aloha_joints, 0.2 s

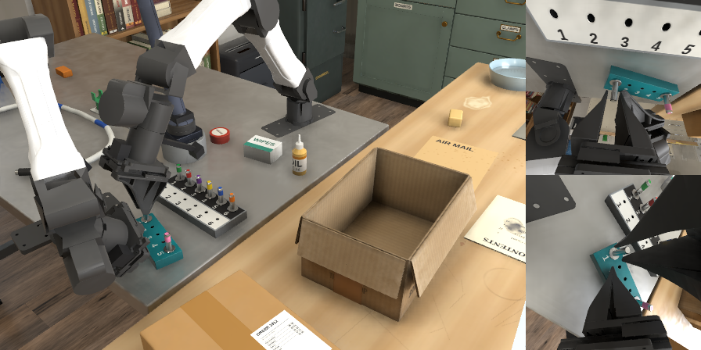R joints -11 9 135 60 51 -6, 206 -223 30, -19 69 -70, 31 72 62, 0. L joints 75 37 74 40 82 -13, 183 -197 49, 0 -50 -86, 100 0 0, 19. Camera 908 -496 599, -66 52 -55, 64 77 -3
[1.301, 0.648, 1.292, 0.690, 1.434, -0.233, 0.25, -0.200, 0.157, 2.361, 1.048, 0.883, -0.107, 0.00]

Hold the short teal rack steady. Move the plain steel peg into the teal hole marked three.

[1.301, 0.649, 1.293, 0.688, 1.435, -0.235, 0.00, -0.199, 0.167, 2.356, 1.052, 0.884, -0.107, 0.00]
